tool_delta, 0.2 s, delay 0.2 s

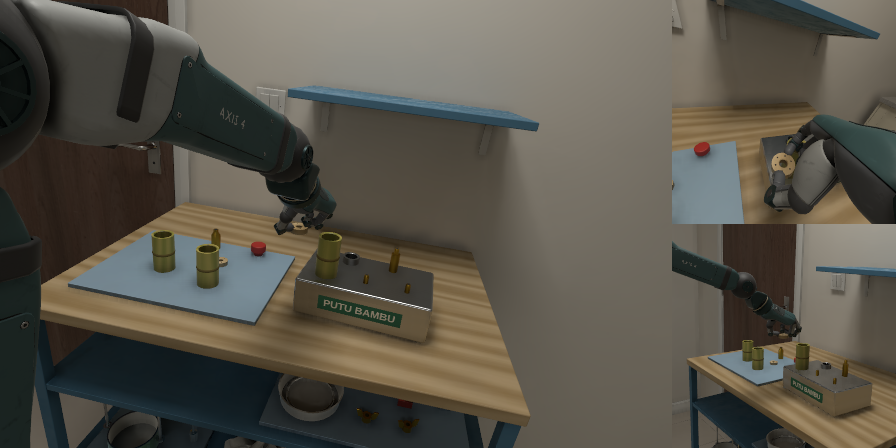R -35 283 652, -30 87 39, 80 0 60, 15, tips 17 25 107, 17 67 108, 6 45 63. Camera 458, 4 37 93, 99 -12 0

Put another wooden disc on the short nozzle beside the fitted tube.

R446572462491499515485t500506497i501492497m500500500
